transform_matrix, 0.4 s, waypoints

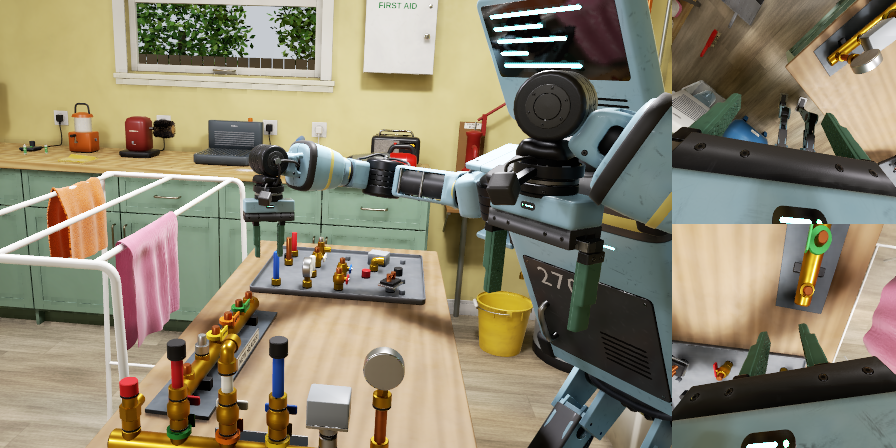R 459 -573 153, 2 8 -100, 96 -27 0, 40. L 487 210 323, 0 0 -100, 0 -100 0, 110. Base. Camera 984 629 556, -49 -84 -25, -87 50 4
right matrix: 0.269 0.963 0.024 0.459 0.959 -0.270 0.082 -0.573 0.086 0.001 -0.996 0.153; gripper: 0.040
left matrix: 1.000 0.000 -0.004 0.487 0.000 -1.000 0.000 0.210 -0.004 0.000 -1.000 0.323; gripper: 0.110
base: 0.000 0.000 0.000

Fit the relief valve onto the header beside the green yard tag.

right matrix: 0.648 0.757 0.083 0.387 0.751 -0.653 0.093 -0.645 0.125 0.002 -0.992 0.154
left matrix: 1.000 0.000 -0.003 0.487 0.000 -1.000 0.001 0.210 -0.003 -0.001 -1.000 0.323
